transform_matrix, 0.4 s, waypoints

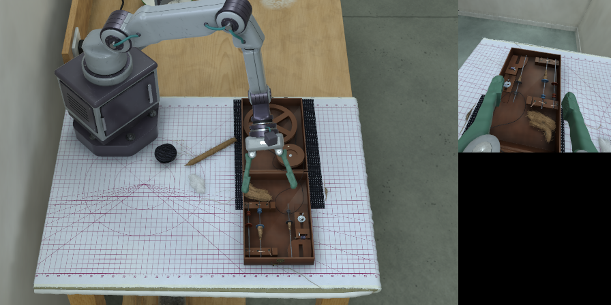R 471 90 96, 61 -46 -64, -69 -70 -16, 100. Camera 1154 -712 1580, -44 43 -79, 70 71 0
matrix: 0.379 -0.692 0.614 0.471 -0.542 -0.704 -0.459 0.090 0.750 -0.159 -0.642 0.096; gripper: 0.100

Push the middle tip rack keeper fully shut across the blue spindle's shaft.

matrix: 0.378 -0.693 0.614 0.475 -0.542 -0.703 -0.461 0.085 0.751 -0.158 -0.641 0.096
